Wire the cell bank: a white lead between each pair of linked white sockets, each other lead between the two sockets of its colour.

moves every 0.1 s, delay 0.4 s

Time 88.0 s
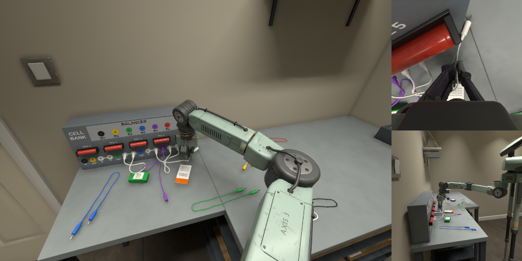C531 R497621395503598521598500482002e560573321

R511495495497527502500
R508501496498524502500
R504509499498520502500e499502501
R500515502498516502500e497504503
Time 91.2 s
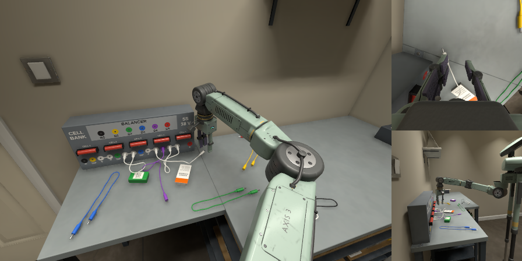C531 R515611399506600506561501421035e559567321

R492501506502488505500e500503501
R495501504501492504500
R497501502501496502500
hold
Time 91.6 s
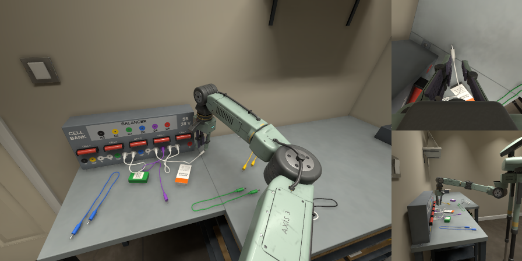C531 R511612402498600509575508434022e559570321

hold
hold
R500506500
R500513500500501500500
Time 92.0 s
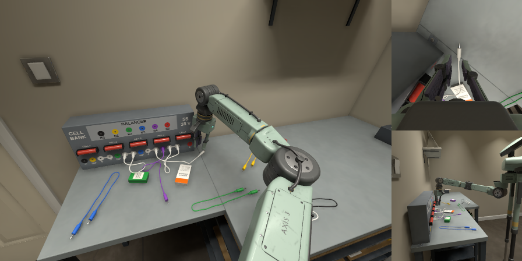C531 R509612403492599510581512443022e559571321

R501521501
R501524501500502500500
R500522500
R500516500
R500508500
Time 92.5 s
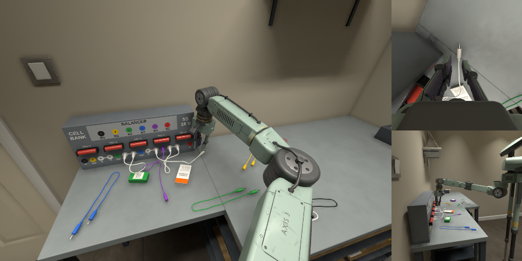C531 R509615403492599510581512442022e560573321

hold
hold
R500500500500500500478
hold
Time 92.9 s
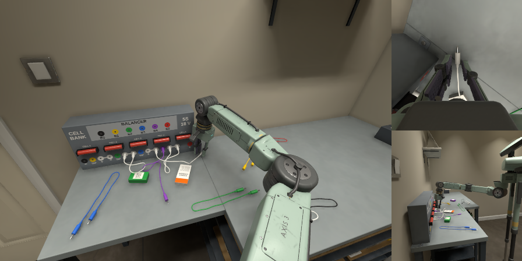C531 R509623404492599510580512441022e561578321

hold
hold
hold
hold
hold
